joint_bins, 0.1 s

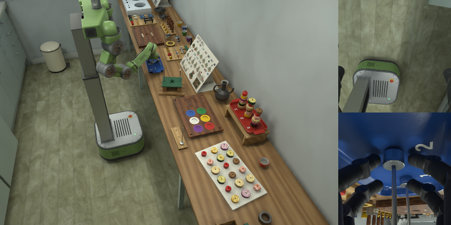R joints -32 -32 74 66 51 -97 -98, 423 127 885, 18 54 -82, -95 32 0, 31, tips 19 -23 146, 18 24 147, -18 24 146, -18 -23 146. L joints 89 27 54 26 129 136 -134, 94 750 933, 0 0 -100, 100 10 0, 126, tips 18 74 147, 18 -74 147, -18 -74 147, -18 74 147. Torso joints 688. Base. Camera 4 -1731 2141, 20 67 -71, 96 -29 0

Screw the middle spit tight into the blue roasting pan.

133 151 124 105 156 99 100 63 128 128 128 128 128 128 128 128 128 128 128 128 128 128 128 128 128 128 128 255 128 128 128 128 128 128 128 128 128 128 128 128 128 128 128 128
